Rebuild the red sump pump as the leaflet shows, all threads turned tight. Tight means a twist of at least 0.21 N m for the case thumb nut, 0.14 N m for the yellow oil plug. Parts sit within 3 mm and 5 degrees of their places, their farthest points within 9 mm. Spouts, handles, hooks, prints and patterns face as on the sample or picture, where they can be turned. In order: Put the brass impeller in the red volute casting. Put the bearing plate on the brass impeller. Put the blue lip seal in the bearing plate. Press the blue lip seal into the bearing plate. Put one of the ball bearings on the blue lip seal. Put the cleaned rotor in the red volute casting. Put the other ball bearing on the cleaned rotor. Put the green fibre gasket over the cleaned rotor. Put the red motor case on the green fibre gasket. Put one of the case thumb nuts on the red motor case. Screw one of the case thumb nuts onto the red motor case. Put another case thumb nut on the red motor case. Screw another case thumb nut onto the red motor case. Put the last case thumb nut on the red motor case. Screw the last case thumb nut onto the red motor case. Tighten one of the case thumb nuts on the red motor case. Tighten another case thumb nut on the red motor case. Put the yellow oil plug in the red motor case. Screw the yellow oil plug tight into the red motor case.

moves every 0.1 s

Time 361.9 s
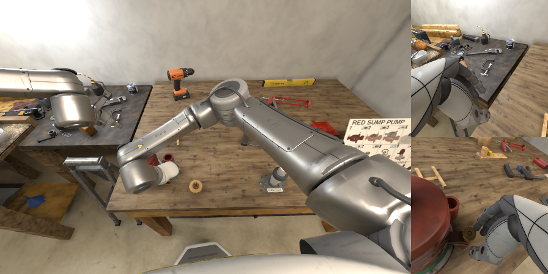C549 R461649324475596511577513563029t515528634i525573635m507573635r489543571e522562333 L411606362524591535582501443031t515473634i525425635m507426635r489456571e366516280

R494500512i500499500m500502501
R495499508i501502500
R499499502i501502501
hold
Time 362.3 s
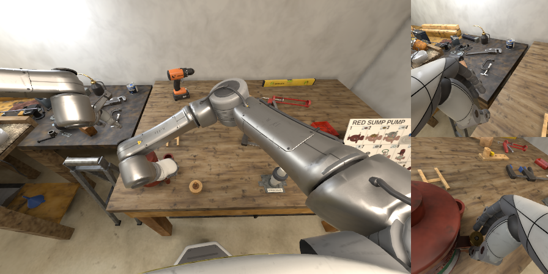C549 R459649326475596511577513563030t515528634i526574635m507574636r489543571e522561333 L411606362524591535582500443031t515473634i525425635m507426635r489456571e366516279

hold
R505499494
R509500492
R512499499
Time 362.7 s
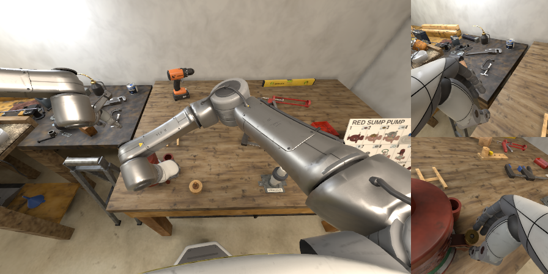C549 R461649325475596511577513563030t515528634i526574636m507574636r489543571e522562333 L411606362524591535582500443031t515473634i525425635m507426635r489456571e366516279

R512498506
R504498507
R495498506
R492499507
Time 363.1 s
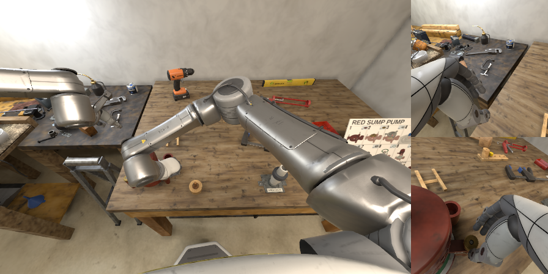C549 R461649328475596511576513563035t514522635i526574636m507574636r489543571e524561334 L411606362524591535582501443031t515473634i525425635m507426635r489456571e366516280

R493500509t501506500
R496500511t501508499
R497499511t502509499
R491499500t502511499
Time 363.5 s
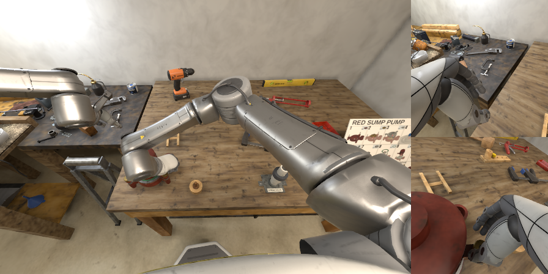C549 R459649331475596511577513563035t514523635i526574636m507574636r489543571e524560334 L411606362524591535582500443031t515473634i525425635m507426635r489456571e366516280

R485499488t502511498
R492499484t501506499e490508494
R502499486t500498500e498506498
R508500487t499495501m500496499
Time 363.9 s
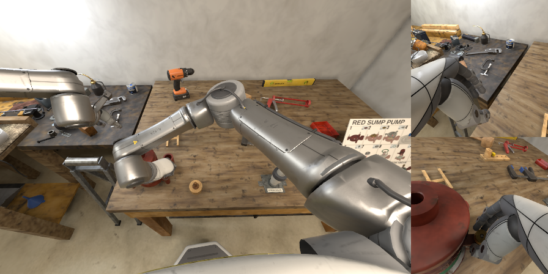C549 R456649326475596511577513563030t515531634i526574636m507580637r489543571e520562331 L411606362524591535582500443031t515473634i525425635m507426635r489456571e366516279

R509499488m500493498
R509499487m499492497
R510500489i499496499m499494498
R514500501i498493499m500499500
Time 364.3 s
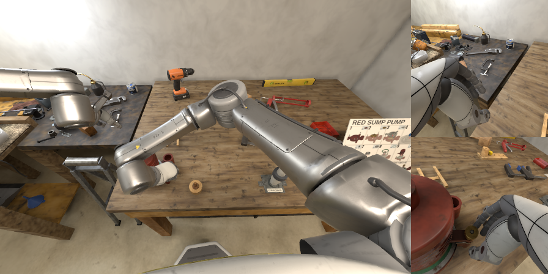C549 R459649322475596511577513563032t515527634i527579636m506572634r489543571e521562332 L411606361524591535582500442031t515473634i525425635m507426635r489456571e366516279

R517499513m500502501
R508499514
R496500509i500501500
R492499508
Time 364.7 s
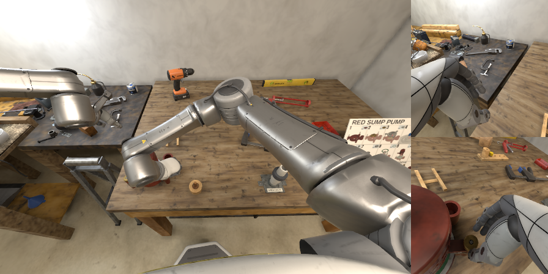C549 R461649328475596510576513563035t514522635i525573635m506574635r489543571e524561334 L411606362524591535582501442031t515473634i525425635m507426635r489456571e366516280

R492499509t501505499
R495499511t501508499
R497500510t502509499
R492500500t502510498
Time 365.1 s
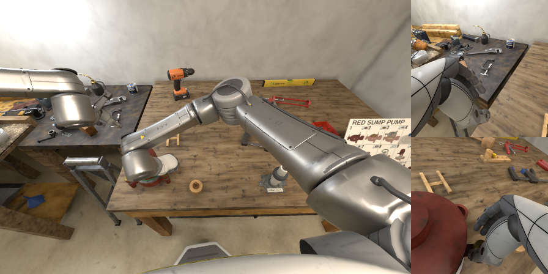C549 R459649331475596511577513563034t514524635i525574635m506574635r489543571e524561334 L411606362524591535582500443031t515473634i525425635m507426635r489456571e366516280

R486499488t502510498
R492499484
R502499486t500498501
R508499487t499496501m500496499
